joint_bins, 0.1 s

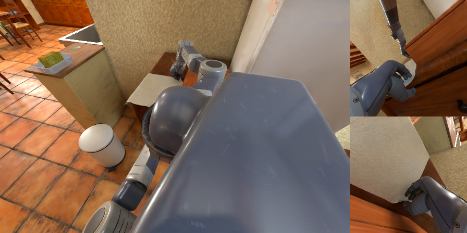R joints 94 85 -90 31 95 -61 -67, 224 -832 25, -35 -30 -89, 94 -14 -32, 12, tips 15 32 124, 21 61 125, 4 58 125, -12 55 122, -28 60 109. L joints -70 63 -54 22 -23 -8 72, 205 -543 -1, 10 -60 -80, -14 78 -60, 32, tips 15 -24 124, 21 -71 126, 4 -72 126, -13 -66 122, -28 -69 109. Torso joints 608. Camera 52 -79 535, 17 -62 -76, -96 -27 0

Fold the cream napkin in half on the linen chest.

128 128 128 128 128 128 128 10 128 129 128 128 127 128 128 127 128 128 126 128 128 127 128 128 129 127 127 130 128 127 62 128 127 128 128 130 128 128 129 128 128 129 128 128 130 128 128
